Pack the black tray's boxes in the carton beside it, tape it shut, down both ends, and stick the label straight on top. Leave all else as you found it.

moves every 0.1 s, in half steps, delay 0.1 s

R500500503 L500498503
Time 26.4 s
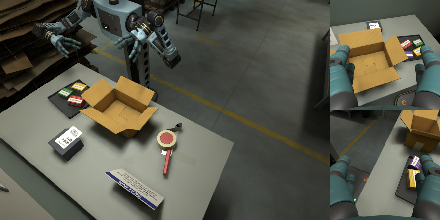C552 R354672506585543471473489404112t519434631i519566631m481566631r481434631e315677592 L452633446432553449438494578112t519566631i519434631m481434631r481566631e516674488

R500496503 L500494503
R500484503e500486500 L500484503e500486500
R501468501e500470500 L500470503e499470501
R501452501e501454499 L500452503e500454500
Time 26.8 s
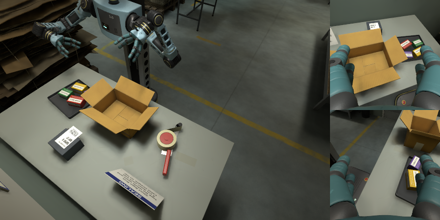C552 R354670506585543471473489404112t519434631i519566631m481566631r481434631e315675592 L452631446432553449438494578112t519566631i519434631m481434631r481566631e516671488

R501440501e499444496 L500438503e503440497
R500434503e497440497 L501432501e503434494
R500434503e497440497 L501434501e503434494
R500442503e499444499 L501442501e501444499
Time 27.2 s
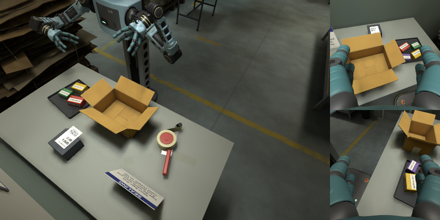C552 R354660506585543471473489404112t519434631i519566631m481566631r481434631e315666592 L452620446432553449438494578112t519566631i519434631m481434631r481566631e517661487

R500446503e501448499 L500446503e500448500
R500444503e501446499 L500444503e500446500
R500442503e500444497 L500442503e500444500
R501442501e499444499 L501442504e500444500
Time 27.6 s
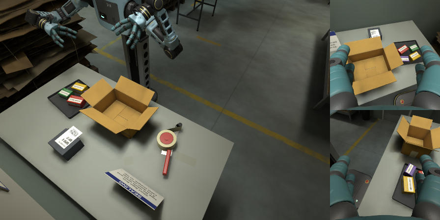C552 R354650506585543471473489404112t519434631i519566631m481566631r481434631e315657592 L452611446432553449438494578112t519566631i519434631m481434631r481566631e517652487

R501446501e500446500 L501446504e499448501
R501448501e500446500 L500446503e499448501
R500452503e501448501 L500452503e497452506
R500462503e503454503 L500462503e497462508
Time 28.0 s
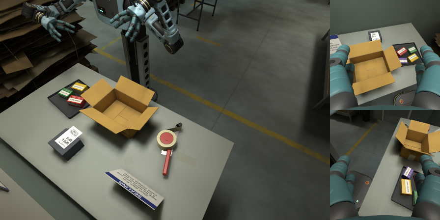C552 R354642506585543471473489404112t519434631i519566631m481566631r481434631e315648592 L452602446432553449438494578112t519566631i519434631m481434631r481566631e517643488

hold
hold
hold
hold
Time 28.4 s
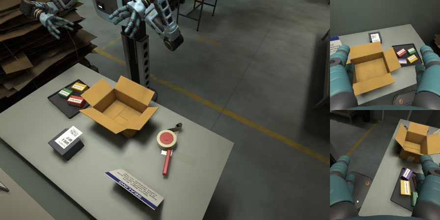C552 R354639506585543471473489404112t519434631i519566631m481566631r481434631e315644592 L452600446432553449438494578112t519566631i519434631m481434631r481566631e516641489

hold
B501503501
B502509503
L503498500 B503517505
B505524506
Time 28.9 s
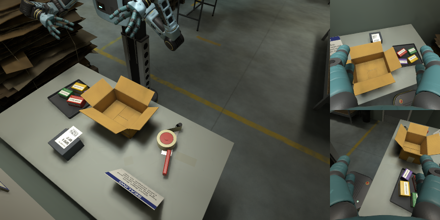C552 R356639504586543472474489404112t519434631i519566631m481566631r481434631e317644589 L454599445432553448437495577112t519566631i519434631m481434631r481566631e520641487

B507531508
B508537510
B508542512
B509547514
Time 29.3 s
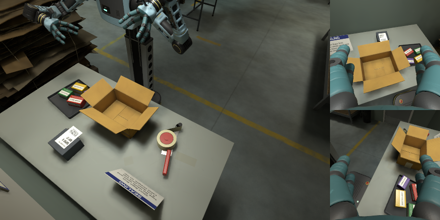C552 R369639489587543474477489403112t519434631i519566631m481566631r481434631e328644574 L469600433434553447435495576112t519566631i519434631m481434631r481566631e532641478

B510552515
B512556516
B512560517
B512563518
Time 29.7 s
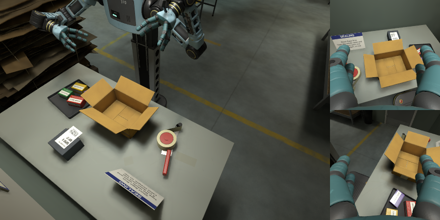C552 R390639469588543479481489402112t519434631i519566631m481566631r481434631e344644552 L492600418436553444431495572112t519566631i519434631m481434631r481566631e553641465

B513565518
B514567519
B513568519
B513568519
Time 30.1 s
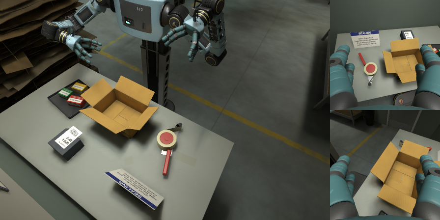C552 R416639446589543484487489401112t519434631i519566631m481566631r481434631e365644526 L521600401440553440427495568112t519566631i519434631m481434631r481566631e579641451

B513566519
B513565518
B513563518
B512561517
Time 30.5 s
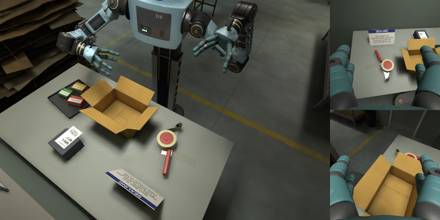C552 R443639425589543488492489401112t519434631i519566631m481566631r481434631e388644502 L550600385443553437424494564112t519566631i519434631m481434631r481566631e605641439

B511557516
B510553515
B510548514
B509543512
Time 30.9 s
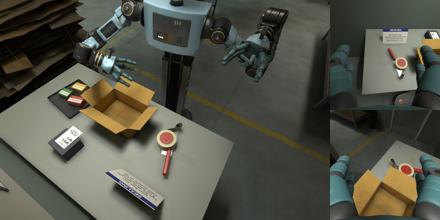C552 R466639409590543493497489401112t519434631i519566631m481566631r481434631e407644484 L575600374446553434421494561112t519566631i519434631m481434631r481566631e627641430

B508537510
B506530509
B505524507
B504518505
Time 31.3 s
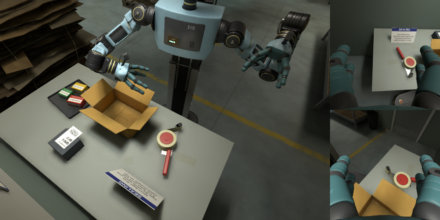C552 R480639399590543495500489401112t519434631i519566631m481566631r481434631e419644473 L590600367448553433419494559112t519566631i519434631m481434631r481566631e640640425

B502511503
hold
hold
R494498506t500501500i500499500m500499500r500501500
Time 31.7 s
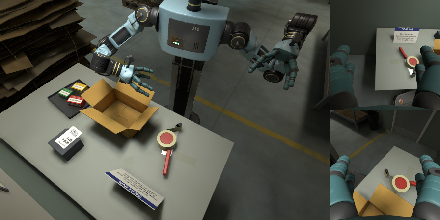C552 R482639398590543495500489401112t519434631i519566631m481566631r481434631e421644471 L592600367448553433419494558112t519566631i519434631m481434631r481566631e643640425

R484490507t500512500i500488500m500488500r500512500
R472484508501502501500
R443488519503510506500t500511499i500489499m500489499r500511499
R416498529507520513500t500509499i500490499m500490499r500510499
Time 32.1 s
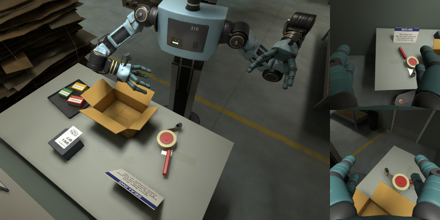C552 R478637399590544494499490401092t519446631i519554631m481554631r481446631e420642473 L592600366448553433419494558112t519566631i519434631m481434631r481566631e643641425

R396510540511534523500t500508501i500489501m500489501r500511501
R388520545514546531500t500504500i500496500m500496500r500504500
R392524547517552537500t500510500i500485500m500485500r500515500
R403526544519554540500t500520498i500472497m500472497r500528497
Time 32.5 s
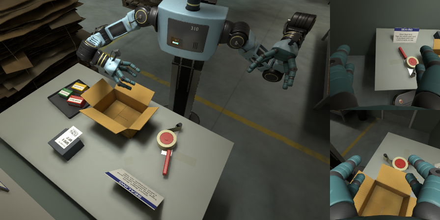C552 R460640405579557477476495403073t519455631i519545632m481545632r481455632e413632490 L592600367448553433419494558112t519566631i519434631m481434631r481566631e643641425

R416524540521552541500t500498500i500502500m500502500r500498500e492428589
R425524537522550543500
R429522536523550544500i500516500m500516500
R429522536525550546500r500492499
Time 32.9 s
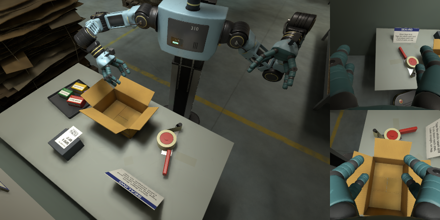C552 R446645411554577466450497414073t519454631i519544632m481544632r481456632e413624503 L592600367448553433419494558112t519566631i519434631m481434631r481566631e643640425

R433522535528546548500
R437522533529540553500
R442520529532538553500i500501500m500501500
R444520529533536554500
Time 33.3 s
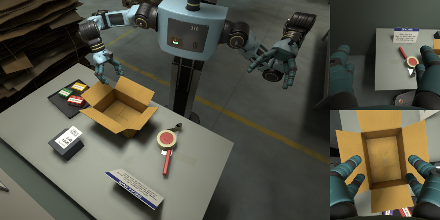C552 R434649416522593470431493428077t519453631i519546631m481546631r481453631e413621505 L592600367448553433419495558112t519566631i519434631m481434631r481566631e643640425

R446520528535536553500
R443520530533536551500
R434524536532538544500
R426528542526540533500
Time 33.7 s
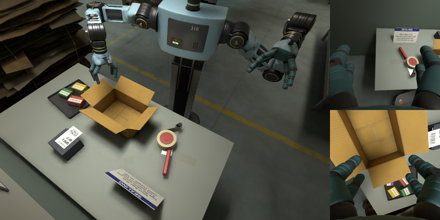C552 R424653421490599488421485441077t519453631i519547631m481547631r481453631e410608501 L592600367448553433419495558112t519566631i519434631m481434631r481566631e643640425

R422528543517544509500
R423528541506544486500
R436524537496544465500
R450522532491540450500e528586531
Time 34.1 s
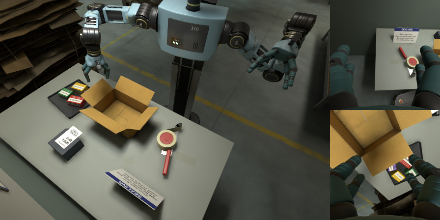C552 R412657428490599497408490461077t519453631i519547631m481547631r481453631e412617504 L592600367448553433419494558112t519566631i519434631m481434631r481566631e643641425

R461516526489538443500
R469514522489536443500
R479508515492526460500
R489504508496514479500
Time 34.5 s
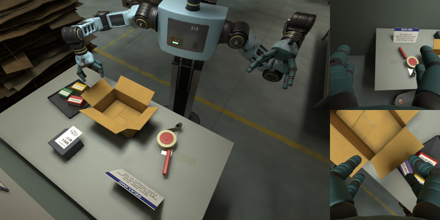C552 R406660431520598490403518481077t519453631i519547631m481547631r481453631e416627508 L592600367448553433419494558112t519566631i519434631m481434631r481566631e643640425

hold
hold
hold
hold
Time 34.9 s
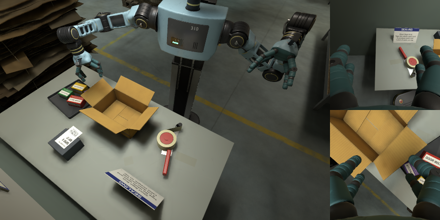C552 R406660431523597489404521483077t519453631i519547631m481547631r481453631e416627508 L592600367448553433419494558112t519566631i519434631m481434631r481566631e643640425

hold
hold
R503498503
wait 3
R491504508495514483500e507510507
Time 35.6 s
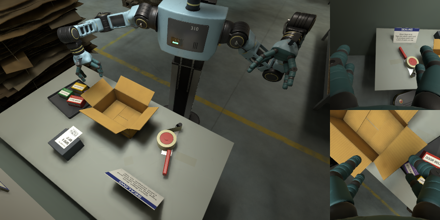C552 R406660432522597489404520482077t519453631i519547631m481547631r481453631e416627508 L592600367448553433419495558112t519566631i519434631m481434631r481566631e643640425

R481508515492530469500e513514516
R474512519488548467500e522528526
R474510519488560476500
R477510520492566486500
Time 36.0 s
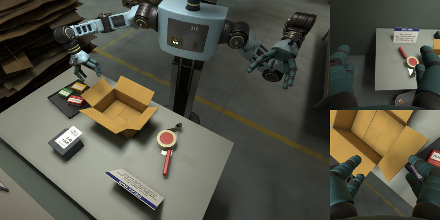C552 R403662434534591477406535502077t519453631i519547631m481547631r481453631e419631511 L592600367448553433419495558112t519566631i519434631m481434631r481566631e643641425

R481508518492568491500
R483508517493570493500
R484510518492570494500
R483508517492570494500
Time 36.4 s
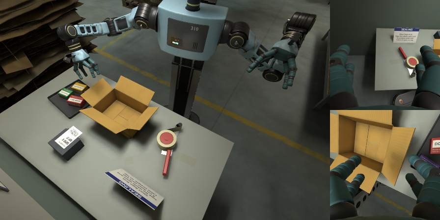C552 R399663436526588461416541536077t519453631i519547631m481547631r481453631e427640516 L592600367448553433419495558112t519566631i519434631m481434631r481566631e643640424

R481510518493570496500
R477510520494570491500
R474514522494570489500
R464518529497568480500e535520513
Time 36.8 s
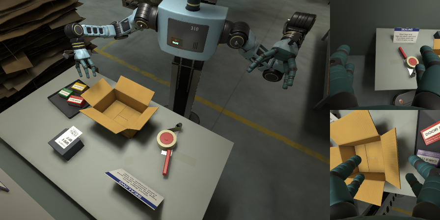C552 R395665439512586450439546564077t519453631i519547631m481547631r481453631e435647520 L592600367448553433419495558112t519566631i519434631m481434631r481566631e643640424

R454522533499564476500e523512509
R447528540505562470500
R440532545510562470500
R436534549520560472500
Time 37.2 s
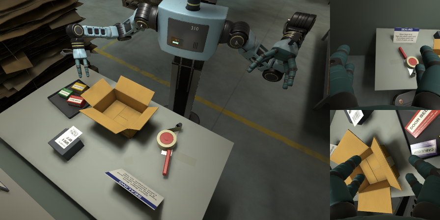C552 R387669445506585448474552581077t519453631i519547631m481547631r481453631e438648521 L592600367448553433419495558112t519566631i519434631m481434631r481566631e643641425

R431536550530556476500
R430540551543548484500
R430546554552540488500
R430552557558540494500
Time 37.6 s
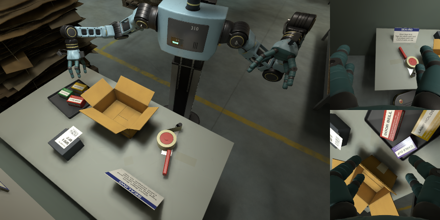C552 R376676453504593465505535594077t519453631i519547631m481547631r481453631e431643519 L592599367448553433419495558112t519566631i519434631m481434631r481566631e643641425

R433560557557542498500
R444572552551542501500
R457582542541540502500
R474580528528530503500
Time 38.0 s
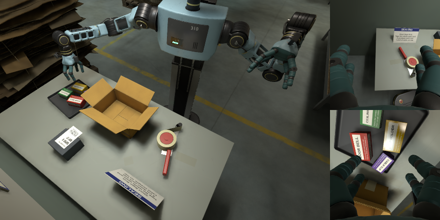C552 R366688462502600492529507596077t519453631i519547631m481547631r481453631e424637514 L592599367448553433419495558112t519566631i519434631m481434631r481566631e643641425

R487570515517518503500
R497546506
R501524501
hold
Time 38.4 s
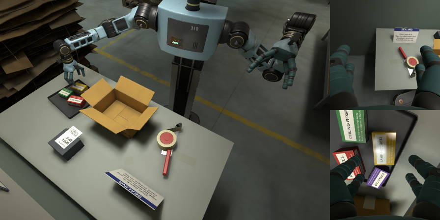C552 R364697464501600500536500593077t519453631i519547631m481547631r481453631e423638512 L592599367448553433419495558112t519566631i519434631m481434631r481566631e643640425

hold
hold
R503518500
R506540497
R507564496
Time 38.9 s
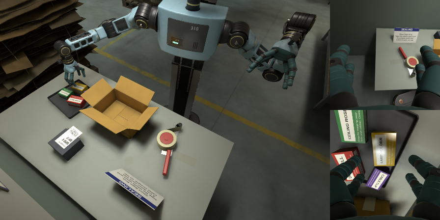C552 R364698464500600500536500593077t519453631i519547631m481547631r481453631e423638512 L592600367448553433419495558112t519566631i519434631m481434631r481566631e643640425

R504578496
R503576497
R503566500500500503500
R503540500
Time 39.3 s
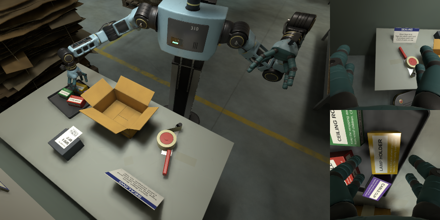C552 R365711463501600500536500593077t519453631i519547631m481547631r481453631e424643508 L592600367448553433419495558112t519566631i519434631m481434631r481566631e643640425

hold
R501506501
hold
hold
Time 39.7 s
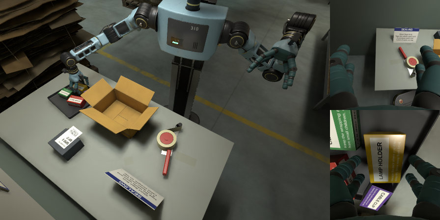C552 R365715463499600500536500593077t519453631i519547631m481547631r481453631e425644508 L592600367448553433419495558112t519566631i519434631m481434631r481566631e643640425

hold
Rt500511500i500488500m500488500r500512500
Rt500512500r500513500
Rt500511500i500489500m500489500r500512500
Rt500501500i500499500m500499500r500502500
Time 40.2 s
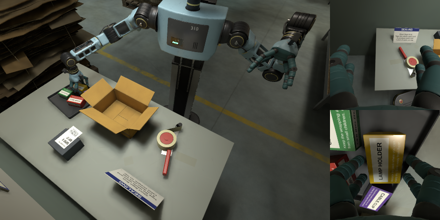C552 R365715463499600500536500593058t519463631i519538631m481538631r481463631e425644508 L592600367448553433419495558112t519566631i519434631m481434631r481566631e643640425

Rt500505499i500492499m500492499r500508499
Rt500510498i500485497m500485497r500515497
Rt500515497i500478495m500478495r500522495
Rt500513498i500480496m500480496r500520496
hold
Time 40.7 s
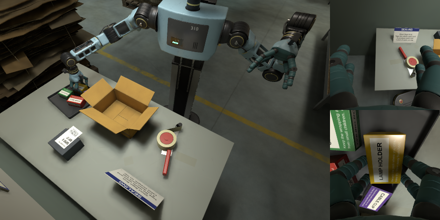C552 R365715463499600500536500593050t519468631i519533631m481533631r481468630e425644508 L592600367448553433419495558112t519566631i519434631m481434631r481566631e643640425

hold
R501476501
R500452500500498500500
R501418499499492499500
R503392494497484500500e488464525
R506372477496474501500
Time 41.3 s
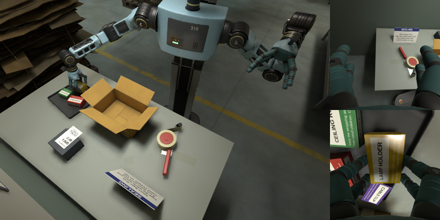C552 R365707463500600500534501594050t519468631i519533631m481533631r481468630e424641511 L592600367448553433419495558112t519566631i519434631m481434631r481566631e643640425

R512362455496464501500
R522366428493456501500
R535376407493450501500
R552392393493448501500
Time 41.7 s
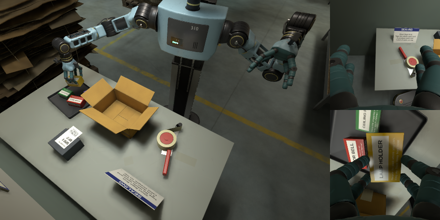C552 R367685455499600496514504599050t519468631i519533631m481533631r481468631e420634511 L592599367448553433419495558112t519566631i519434631m481434631r481566631e643640425

R569404388494446503500e464450468
R586418388496444501500
R602430392497442503500
R617444397497440503500
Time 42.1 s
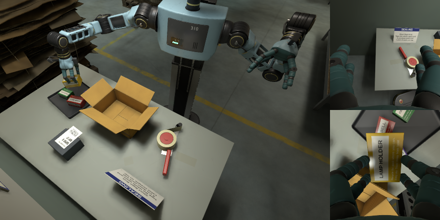C552 R378670437498600494484506598050t519468631i519533631m481533631r481468631e415626505 L592600367448553433419495558112t519566631i519434631m481434631r481566631e643640425

R628456403499440501500
R637476417501442501500e475446454
R641494430503444500500
R639520442504446499500
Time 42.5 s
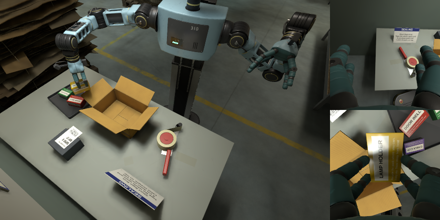C552 R398664421498600494452504587049t519468631i519533631m481533631r481468631e410618498 L592600367448553433419495558112t519566631i519434631m481434631r481566631e643640425

R632546449504448499500
R612578460506452500500
R588604473506456500500
R558628485504458499500
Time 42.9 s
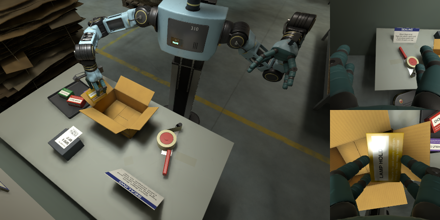C552 R419673413499600498429501570049t519468631i519533631m481533631r481468631e413631489 L592600367448553433419495558112t519566631i519434631m481434631r481566631e643640425

R534644495504464499500
R516648499501474499500
R506640503
R501614504
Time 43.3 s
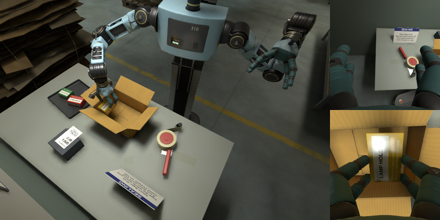C552 R425696411500600500417500555049t519468631i519533631m481533631r481468631e417640487 L592600367448553433419494558112t519566631i519434631m481434631r481566631e643640425

R500588503
R500566503
R500550503
R500532503
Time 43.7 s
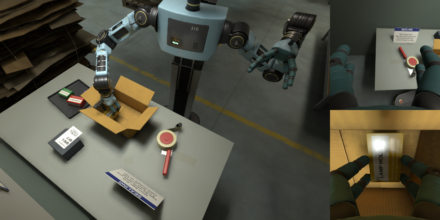C552 R425711411500600500416500554049t519468631i519533631m481533631r481468631e420644486 L592600367448553433419494558112t519566631i519434631m481434631r481566631e643640425

hold
hold
hold
hold
